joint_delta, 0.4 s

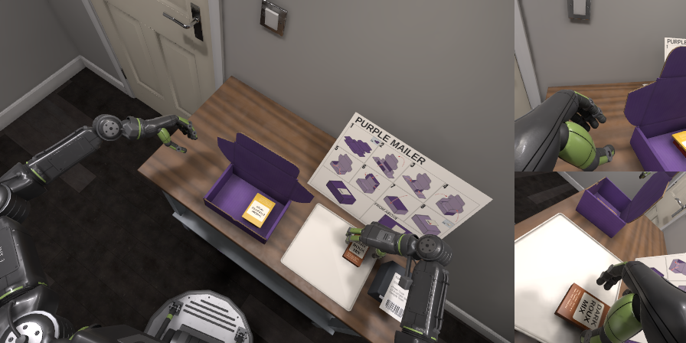R joints 61 56 -50 61 104 -87 -76, 517 -393 905, -1 0 -100, 24 97 -1, 72, tips 15 3 125, 24 90 125, 6 90 125, -10 40 66, -22 39 60. L joints 80 58 -82 81 126 -38 3, 595 214 1008, -3 -70 -71, -97 19 -15, 34, tips 15 -22 124, 21 -72 125, 4 -71 125, -12 -72 121, -27 -74 110. Torso joints 403. Base. Camera 219 -92 1810, 41 9 -91, 35 -93 7

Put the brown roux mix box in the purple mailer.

R474488501479495521473501t500500499i500500500m500500500r500500500l501500499 L500500500500500500500501t500500500m500500500r500500500l500500500 B500500500
